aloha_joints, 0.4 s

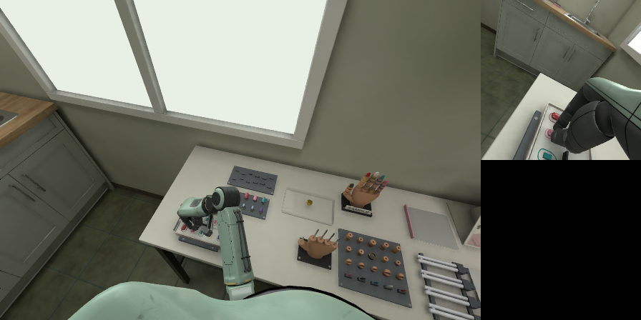R joints -52 4 107 35 -91 -47, 241 429 52, -12 1 -99, -31 95 5, 0, tips 20 47 149, 22 64 151, 8 53 89, -13 49 80. Torso joints 669. Base. Head 41 49. Camera 89 52 847, 50 44 -75, 66 -75 0
[-0.911, 0.075, 1.873, 0.619, -1.589, -0.816, 0.00, 0.020, 0.047, 0.149, 0.022, 0.064, 0.151, 0.008, 0.053, 0.089, -0.013, 0.049, 0.080, 0.669, 0.000, 0.000, 0.000, 0.719, 0.848]

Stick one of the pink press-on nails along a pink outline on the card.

[-0.911, 0.072, 1.849, 0.618, -1.567, -0.830, 0.00, 0.020, 0.056, 0.146, 0.024, 0.053, 0.147, 0.008, 0.053, 0.084, -0.013, 0.049, 0.075, 0.669, 0.000, 0.000, 0.000, 0.717, 0.849]
